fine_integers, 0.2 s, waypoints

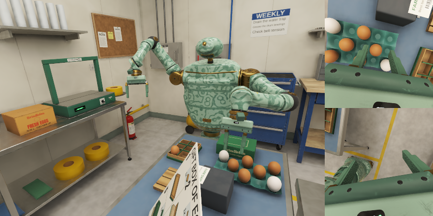R 436 -364 247, 30 15 -94, 43 -90 0, 110. L 624 225 111, 34 -3 -94, -7 -100 1, 50. Base. Camera 1289 284 501, -83 -46 -31, -47 88 -6
43571,-36396,24684,-29473,-6623,-5054,11000,62429,22543,11133,30707,-1087,5477,5020,0,0,0

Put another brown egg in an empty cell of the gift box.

43592,-36446,24700,-29489,-6629,-5065,11000,62422,22806,10978,30719,-1021,5460,5120,17,56,-5
